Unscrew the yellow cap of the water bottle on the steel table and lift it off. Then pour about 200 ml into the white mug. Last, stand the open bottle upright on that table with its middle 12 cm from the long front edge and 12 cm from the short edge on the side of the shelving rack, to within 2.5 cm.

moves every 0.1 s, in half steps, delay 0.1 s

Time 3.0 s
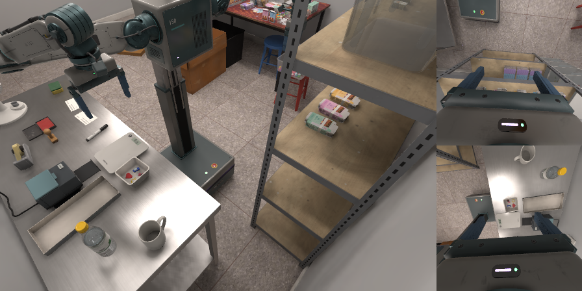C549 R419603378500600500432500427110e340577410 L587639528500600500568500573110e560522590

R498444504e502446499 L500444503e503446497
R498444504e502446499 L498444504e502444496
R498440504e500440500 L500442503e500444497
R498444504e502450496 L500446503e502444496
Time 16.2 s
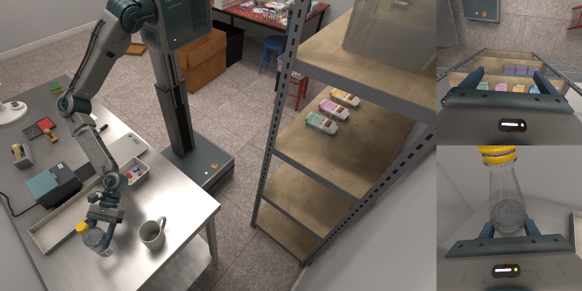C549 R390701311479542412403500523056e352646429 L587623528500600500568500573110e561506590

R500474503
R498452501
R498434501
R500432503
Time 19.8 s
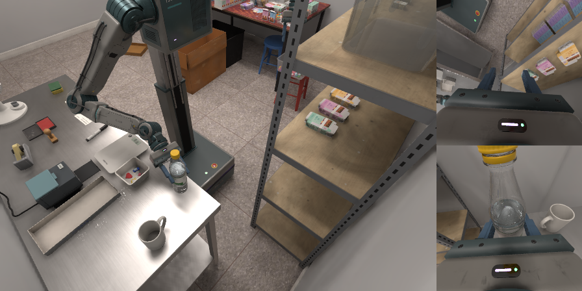C549 R464685370559545433428493431056e353660452 L584639528492591459598499478059e570565636

R598570603502450509500 L451626504479526494500e483632532
R595572606505450509500 L448626512481520495500e471624531
R594574604505450509500 L443624519484518493500e451640538
R591576604505450509500 L440622521485520491500e428662541
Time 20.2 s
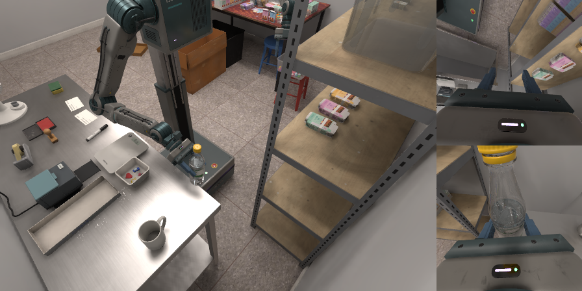C549 R480697386572550452450490414056e367672465 L577660528488586450593492464059e566588641

R588580604505450509500 L439618524489526486500e410670538
R587580605506450511500 L444610523489532480500e398666530
R585582603506450511500 L450600515490538475500e388668515
R582582603506450511500 L457592504491540474500e382668499
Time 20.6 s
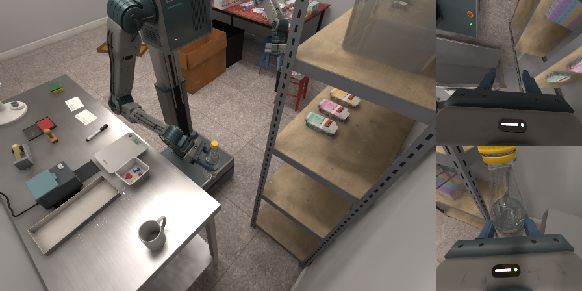C549 R494711402579555474475491404056e383679475 L568680532487583446586482452059e551615647

R581584602505450509500 L464586488493540472500
R580584603505450509500 L471580472494542471500
R580584603505452509500 L478570451496542473500
R577586603505452512500 L484564433497544474500
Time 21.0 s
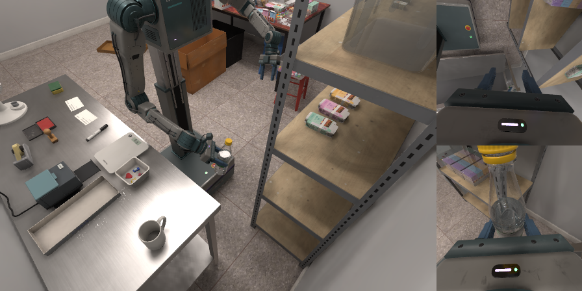C549 R507725418580561498503493400056e399683481 L563694530487582445569467435059e531643641

R574588602505452512500 L487554415497544477500
R571588602503452510500 L488548401497546477500
R569586599505454509500 L489542390496546480500
R566586599505454509500 L488538385498546481500
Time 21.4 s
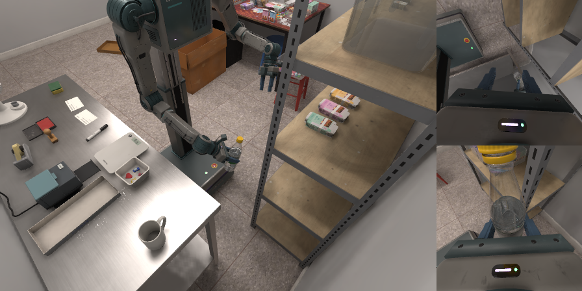C549 R520740434573565519529496404056e417683483 L561704517485583447545458421059e517668617

R565588597503456510500 L487534381500546482500
R565588597502456509500 L484532383502548480500
R561584592500458510500 L481532386503548482500
R553576583499460508500 L478534391506548482500
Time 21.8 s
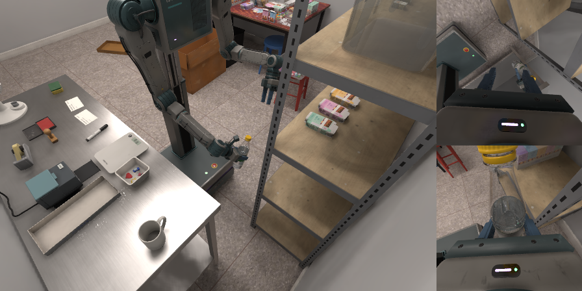C549 R531755450563568538552500415056e434681481 L560710498480585451519454413059e509681586

R540560568501468507500 L473536401507546484500
R529544551501476504500 L469538409510546484500
R516524528500486503500 L464538418511546485500
L460538427514546486500
